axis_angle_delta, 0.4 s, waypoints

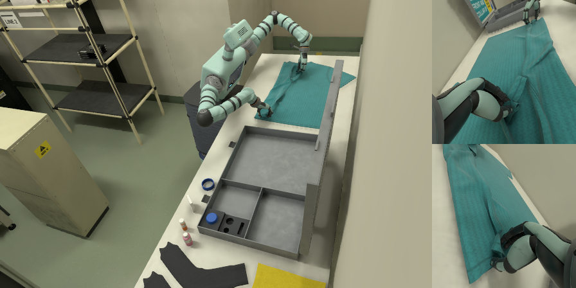R 432 -179 20, -7 -1 -100, 83 56 -6, 30, tips 13 18 104, 18 61 105, 3 60 105. L 466 304 48, -33 -6 -94, -66 72 19, 1, tips 13 -35 103, 18 -49 105, 4 -48 105. Base. Camera 1085 -1440 1173, -47 56 -68, 85 51 -17

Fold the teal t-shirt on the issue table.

right position: 0.1 0.0 0.0; rotation: -0.93 0.12 -0.36 0.1; gripper: 3.0; thumb: 0.0 0.0 0.0; index: 0.0 0.0 0.0; middle: 0.0 0.1 0.0
left position: 0.1 0.0 0.0; gripper: 0.0; thumb: 0.1 -1.1 -0.5; index: -0.1 0.9 -0.3; middle: 0.0 0.4 -0.2
base: 0.0 0.0 0.0
